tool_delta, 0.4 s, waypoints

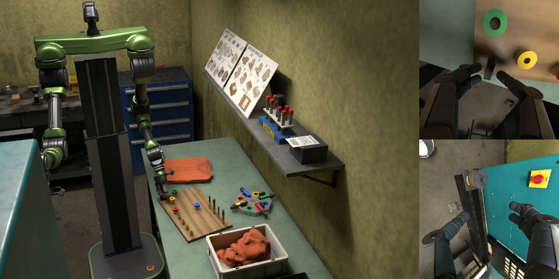R -636 975 1208, 18 74 -65, 20 -67 -71, 70, tips 0 -44 146, 12 43 147, -12 43 147. L -288 1322 1905, 1 100 0, 52 0 -86, 26, tips 0 22 146, 12 -21 147, -12 -21 147. Base. Camera 1386, -1 46 89, 100 1 0

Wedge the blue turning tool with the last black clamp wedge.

R500500500500500500501t500499500i500501500m500501500 L500500510500500500499t500500500i500500500m500499500 B500500500
